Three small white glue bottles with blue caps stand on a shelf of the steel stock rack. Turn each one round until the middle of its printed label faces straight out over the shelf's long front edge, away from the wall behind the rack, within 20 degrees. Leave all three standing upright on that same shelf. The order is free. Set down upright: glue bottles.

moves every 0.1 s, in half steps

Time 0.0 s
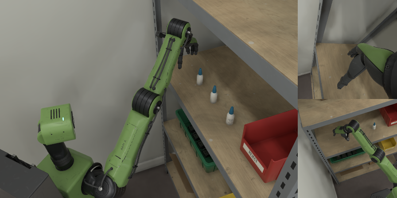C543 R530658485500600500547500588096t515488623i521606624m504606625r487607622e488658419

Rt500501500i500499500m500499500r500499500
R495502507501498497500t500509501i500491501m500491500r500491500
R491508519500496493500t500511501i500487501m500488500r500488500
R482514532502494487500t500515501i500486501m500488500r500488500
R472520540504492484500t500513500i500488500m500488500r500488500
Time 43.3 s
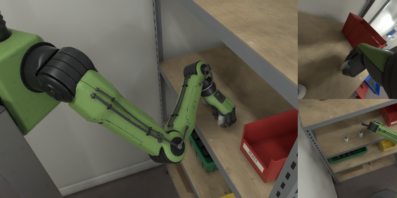C543 R557681414503600505580500439024t516527625i521565625m504568625r487561622e503650362

R498500497508512493500
hold
hold
R501502502i500498500
R500502500500498500500t500501500i500499500
R500500500t500499500i500501500m500501500r500501500
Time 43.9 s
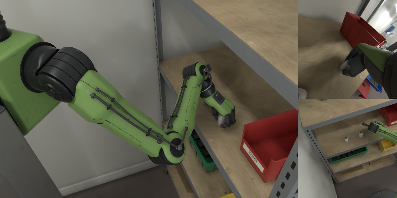C543 R556681414505600507578500437025t516527625i521566626m504568625r487561622e503650361

R500496500t500497500i500502500m500503500r500503500
R502488499498494497500t500496500i500504500m500504500r500504500
R502474499498484492500t500495500i500505500m500505500r500505500
R499444503498470485500t500489500i500512500m500511500r500513500
R495416512497456479500t500482500i500519500m500518500r500520500
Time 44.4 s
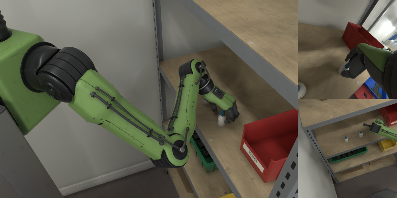C543 R557672415513599507587492451043t516518625i521575626m504577625r487571622e504648357

R487404526500450472500t500483500i500517500
R481402539505448469500r500514499
R472412544507444468500r500508499
R468428544504442467500
R467460538499440470500t499500500r500502500
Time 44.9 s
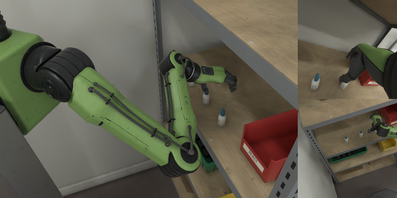C543 R551649425534592522594465500070t516504625i521589626m504589625r487589621e510638345

R465488532495438475500
R460496535491436477500
R456492540493438481500
R464492533496452486500
R476494523497468490500
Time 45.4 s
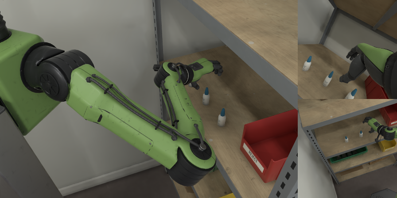C543 R542646434536587535574451547070t515504625i521589626m504589625r487590621e515622332

R488498512497484495500
hold
hold
hold
hold
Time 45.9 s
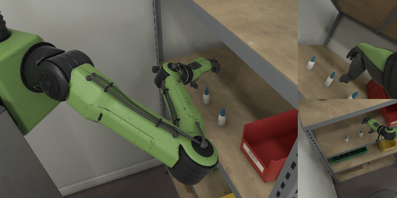C543 R541646435536586535571450550070t515504625i521589626m504589625r487590621e516620331

hold
hold
hold
hold
